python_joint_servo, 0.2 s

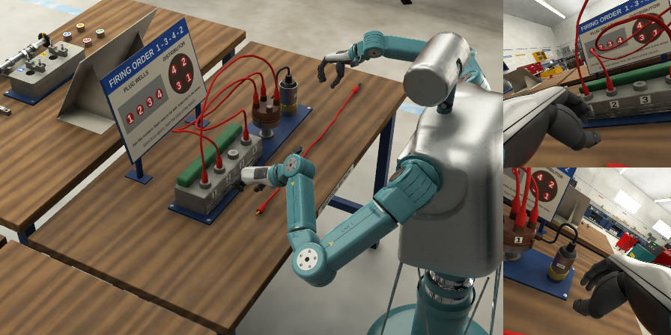R joints 61 68 -43 107 53 -63 52, 592 -369 936, 19 16 -97, 96 -23 15, 27, tips 15 25 124, 23 68 125, 6 68 125. L joints 49 44 -43 124 15 -83 86, 569 204 902, 36 -27 -89, -87 -45 -21, 27, tips 15 -26 125, 24 -68 125, 6 -68 125. Torso joints 227. Base. Camera -290 1657 2339, 39 -67 -63, -87 -50 -1
right.servo_j([1.069, 1.182, -0.759, 1.865, 0.917, -1.095, 0.911])
right.gripper.move(0.027)
right.move_thumb(0.015, 0.025, 0.124)
right.move_index(0.023, 0.068, 0.125)
right.move_middle(0.006, 0.068, 0.125)
left.servo_j([0.858, 0.768, -0.751, 2.170, 0.268, -1.456, 1.495])
left.gripper.move(0.027)
left.move_thumb(0.015, -0.026, 0.125)
left.move_index(0.024, -0.068, 0.125)
left.move_middle(0.006, -0.068, 0.125)
torso.move(0.227)
base.move(0.000, 0.000, 0.000)

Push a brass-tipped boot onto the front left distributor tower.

right.servo_j([1.088, 1.225, -0.777, 1.743, 1.043, -1.084, 0.612])
right.gripper.move(0.028)
right.move_middle(0.007, 0.068, 0.126)
left.servo_j([0.954, 0.745, -0.803, 2.138, 0.385, -1.536, 1.328])
